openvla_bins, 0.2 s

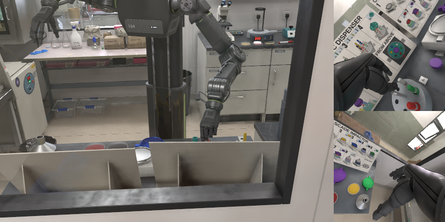R -452 -278 1228, 3 90 42, -39 40 -83, 81, tips 13 -10 103, 18 89 104, 3 90 105, -11 90 102, -24 88 86. L 143 107 1198, 0 92 39, 39 -36 85, 10, tips 12 -24 105, 13 -57 105, 6 -37 56, -8 -34 50, -18 -33 45. Base. Camera 718, -3 -91 -42

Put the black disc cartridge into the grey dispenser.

128 128 128 128 128 128 255 128 128 128 128 128 128 128 128 128 128 128 128 128 128 128 157 122 127 130 128 127 36 128 128 128 128 128 128 127 127 129 128 128 131 128 129 130 128 128 128
